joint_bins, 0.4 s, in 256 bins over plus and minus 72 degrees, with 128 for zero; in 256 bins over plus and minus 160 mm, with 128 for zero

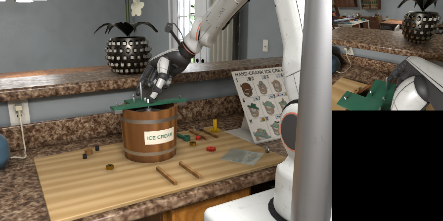R joints 8 15 102 43 46 -46, 698 93 221, -1 55 -83, 100 1 -1, 66, tips 22 7 176, 21 126 178, 9 62 106, -14 57 94, -31 56 84. Torso joints 572. Base. Camera -346 516 430, 88 -42 -24, -44 -90 -3

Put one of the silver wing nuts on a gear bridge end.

130 124 120 114 139 136 73 128 141 128 128 114 128 128 128 128 128 128 128 128 128 128 128 128 128 128
